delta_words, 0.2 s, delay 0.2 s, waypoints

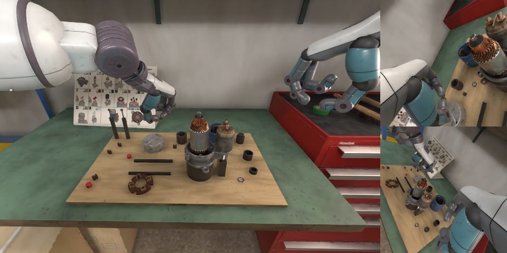R 248 139 309, 0 100 0, -52 0 86, 7, tips 24 39 134, 26 78 136, 9 54 93. L -104 264 485, -18 97 15, -61 1 -79, 0, tips 24 -43 133, 27 -71 135, 9 -56 79. Base. Camera 436, 0 52 86, 100 0 0

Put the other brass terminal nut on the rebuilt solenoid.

R right 0 open 1t500500500i500500500m500500500 L right 41 up 29 near 18 tipnear 1 cw 4t501496499i501504498m500501501 B500500500
